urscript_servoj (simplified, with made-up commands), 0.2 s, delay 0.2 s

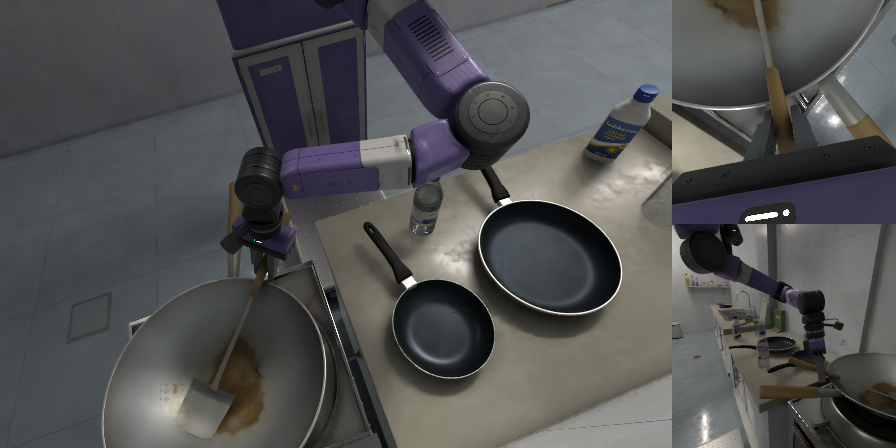R joints -19 72 106 124 121 74 110, 606 -315 898, 5 -25 -97, -63 -76 17, 21. Torso joints 490. Camera 972 -220 1525, -55 11 -83, 33 94 -9
servoj([-0.3326, 1.2576, 1.8498, 2.1593, 2.1140, 1.2955, 1.9163])
rq_move(206)
set_torso([0.490])

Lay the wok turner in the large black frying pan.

servoj([-0.3311, 1.2694, 1.8361, 2.1686, 2.0975, 1.3028, 1.9120])
rq_move(254)
